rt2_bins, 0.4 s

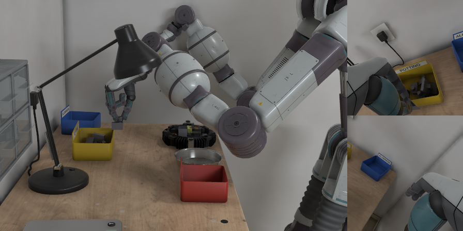R 644 -320 207, 0 0 -100, 99 10 0, 119, tips 21 -14 152, 30 130 154, 6 130 155. L 706 100 129, 0 -1 -100, -89 -46 1, 0, tips 22 -45 153, 24 -74 155, 9 -56 79. Base. Camera 396 1662 567, 8 -96 -27, -100 -9 3

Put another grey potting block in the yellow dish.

0 128 128 128 128 128 128 0 128 128 128 128 128 128 128 128 128 164 151 127 129 129 183 254 128 128 128 128 128 128 128 128 128 128 128 128
